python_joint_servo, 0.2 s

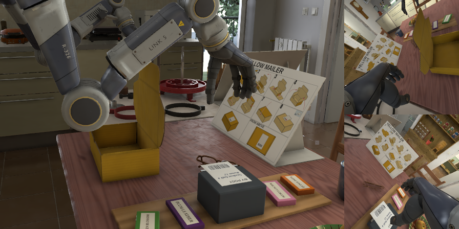R joints 10 24 10 105 14 -96 -25, 502 -280 1014, 0 0 -100, 98 17 0, 83, tips 15 -3 124, 21 96 126, 4 95 125, -13 96 121, -28 97 106. L joints 24 39 -5 80 39 -107 -64, 523 258 1005, -2 3 -100, -50 86 4, 47, tips 15 -16 124, 21 -78 125, 4 -78 125, -13 -78 122, -28 -80 110. Torso joints 683. Base. Camera -21 -928 1219, 48 82 -30, 86 -50 1
right.servo_j([0.178, 0.420, 0.180, 1.832, 0.242, -1.670, -0.443])
right.gripper.move(0.083)
right.move_thumb(0.015, -0.003, 0.124)
right.move_index(0.021, 0.096, 0.126)
right.move_middle(0.004, 0.095, 0.125)
right.move_ring(-0.013, 0.096, 0.121)
right.move_little(-0.028, 0.097, 0.106)
left.servo_j([0.413, 0.674, -0.086, 1.400, 0.686, -1.860, -1.116])
left.gripper.move(0.047)
left.move_thumb(0.015, -0.016, 0.124)
left.move_index(0.021, -0.078, 0.125)
left.move_middle(0.004, -0.078, 0.125)
left.move_ring(-0.013, -0.078, 0.122)
left.move_little(-0.028, -0.080, 0.110)
torso.move(0.683)
base.move(0.000, 0.000, 0.000)

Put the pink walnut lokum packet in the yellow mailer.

right.servo_j([0.177, 0.417, 0.180, 1.840, 0.243, -1.673, -0.442])
right.move_ring(-0.013, 0.097, 0.121)
right.move_little(-0.028, 0.096, 0.106)
left.servo_j([0.416, 0.671, -0.084, 1.407, 0.688, -1.864, -1.116])
left.move_index(0.021, -0.077, 0.126)
base.move(0.031, -0.016, 0.018)
